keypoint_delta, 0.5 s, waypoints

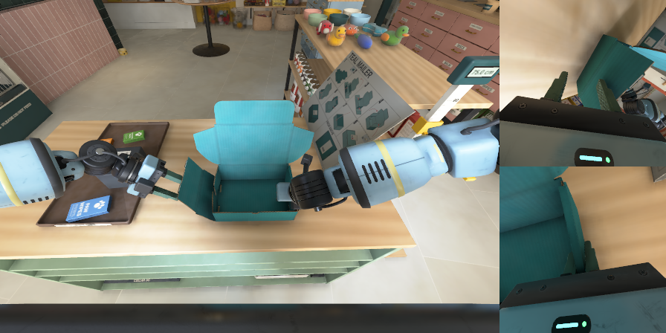R 129 517 315, 0 88 48, 100 0 0, 9. L -203 466 298, 74 67 1, 64 -72 27, 55. Base. Head 0 50. Camera 539, 0 77 64, 100 0 0

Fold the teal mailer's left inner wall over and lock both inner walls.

R500508498503498504494498504 L577495506502500502494505500 B500500500 E501500
